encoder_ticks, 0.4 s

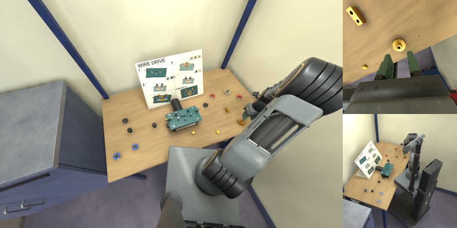R joints 37 31 113 0 37 -39, 394 -256 82, 0 0 -100, 4 -100 0, 35. Torso joints 554. Base. Head 5 60. Camera 7 172 716, 50 4 -86, 8 -100 0
2474,2399,3329,2047,2465,1599,35,554,0,0,2048,2100,2727

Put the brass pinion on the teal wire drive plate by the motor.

2473,2439,3327,2047,2423,1596,35,554,0,0,2048,2100,2727
